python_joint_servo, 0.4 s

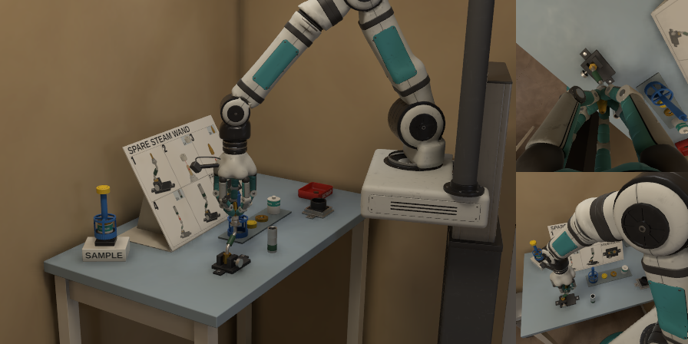R joints -19 20 121 0 40 132, 480 147 147, 0 0 -100, -39 -92 0, 11, tips 0 -13 146, 11 -8 145, 12 7 146, -5 13 146, -13 -1 145. Torso joints 698. Base. Camera 10 1860 814, 22 -93 -31, -97 -24 1
arm.servo_j([-0.331, 0.341, 2.104, 0.008, 0.697, 2.299])
arm.gripper.move(0.011)
arm.move_thumb(0.000, -0.013, 0.146)
arm.move_index(0.011, -0.008, 0.145)
arm.move_middle(0.012, 0.007, 0.146)
arm.move_ring(-0.005, 0.013, 0.146)
arm.move_little(-0.013, -0.001, 0.145)
torso.move(0.698)
base.move(0.000, 0.000, 0.000)

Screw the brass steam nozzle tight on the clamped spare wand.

arm.servo_j([-0.331, 0.337, 2.106, 0.008, 0.698, 2.300])
arm.gripper.move(0.000)
arm.move_thumb(0.001, 0.000, 0.139)
arm.move_index(-0.002, 0.002, 0.135)
arm.move_middle(-0.004, -0.003, 0.135)
arm.move_ring(0.001, -0.004, 0.135)
arm.move_little(0.005, -0.005, 0.136)
